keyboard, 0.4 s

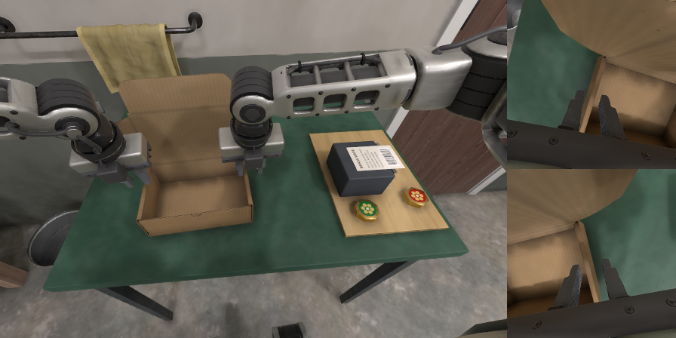R -8 380 321, -3 98 20, 99 0 14, 32. L -245 381 291, -2 98 20, 98 -2 22, 24. Base. Head -8 50. Camera 486, 0 76 64, 100 0 0

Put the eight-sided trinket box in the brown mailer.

R> d83 r11 s16 k8 e4 l1 z47 L> a29 r28 s11 k10 q30 l12
